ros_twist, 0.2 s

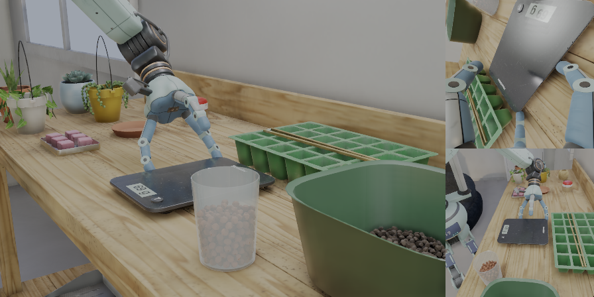R 427 354 43, 50 -55 -67, -45 49 -74, 134, tips 0 -75 146, 64 38 146, -65 38 146. Camera 673 -503 289, -21 94 -26, 98 21 -3

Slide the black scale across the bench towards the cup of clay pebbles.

twist: {linear: {x: 0.056, y: -0.063, z: -0.002}, angular: {x: -0.03, y: -0.02, z: -0.53}}
gripper: {position: 0.133}
thumb: {thumb_x: 0.000, thumb_y: 0.000, thumb_z: 0.000}
index: {index_x: 0.000, index_y: 0.000, index_z: 0.000}
middle: {middle_x: 0.000, middle_y: 0.000, middle_z: 0.000}
